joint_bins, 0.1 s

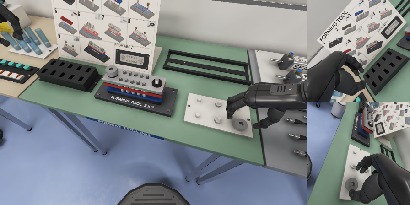R joints 112 90 -89 136 106 -62 -11, 345 -250 53, 0 1 -100, 55 84 0, 52, tips 15 13 124, 24 80 125, 6 80 125, -10 40 66, -22 39 60. L joints 125 73 -91 88 108 -73 -15, 530 391 182, 7 -4 -100, -84 53 -8, 18, tips 15 -30 125, 24 -63 126, 6 -63 125, -10 -40 66, -21 -39 60. Torso joints 175. Camera 158 0 395, 58 0 -82, 0 -100 0

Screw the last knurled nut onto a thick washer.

127 129 127 128 128 129 125 139 128 128 128 128 128 128 128 128 128 128 128 128 128 128 128 128 128 128 128 128 128 128 48 128 128 128 128 128 128 128 128 128 128 128 128 128 128 128 128
